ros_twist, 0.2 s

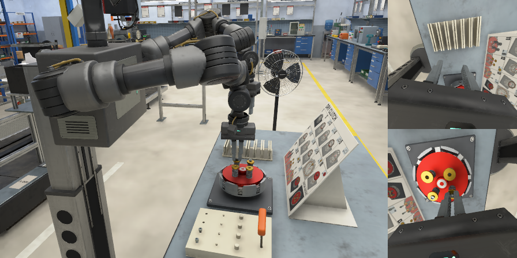R 495 24 131, 0 0 -100, -100 -2 0, 9. L 520 277 223, 0 0 -100, 90 -43 0, 46. Base. Camera 493 -869 575, -15 92 -36, 99 15 -2

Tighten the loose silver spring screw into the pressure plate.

right_twist: {linear: {x: 0.000, y: 0.000, z: 0.000}, angular: {x: 0.01, y: 0.00, z: -0.89}}
right_gripper: {position: 0.000}
left_twist: {linear: {x: 0.000, y: 0.000, z: 0.000}, angular: {x: 0.00, y: 0.00, z: 0.00}}
left_gripper: {position: 0.046}
cmd_vel: {linear: {x: 0.000, y: 0.000}, angular: {z: 0.00}}
